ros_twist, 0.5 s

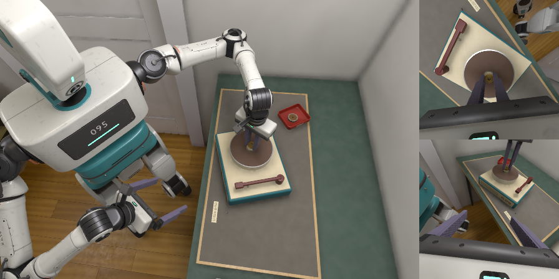R 328 34 167, -4 71 -71, 100 6 0, 128. L 379 380 132, 0 0 -100, -99 -13 0, 23. Base. Camera 642 -14 963, -40 31 -86, 68 73 -6

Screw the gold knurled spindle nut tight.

right_twist: {linear: {x: 0.000, y: 0.000, z: 0.000}, angular: {x: 0.00, y: 0.00, z: 0.00}}
right_gripper: {position: 0.128}
left_twist: {linear: {x: -0.001, y: -0.001, z: 0.000}, angular: {x: 0.01, y: 0.00, z: -1.25}}
left_gripper: {position: 0.000}
cmd_vel: {linear: {x: 0.000, y: 0.000}, angular: {z: 0.000}}
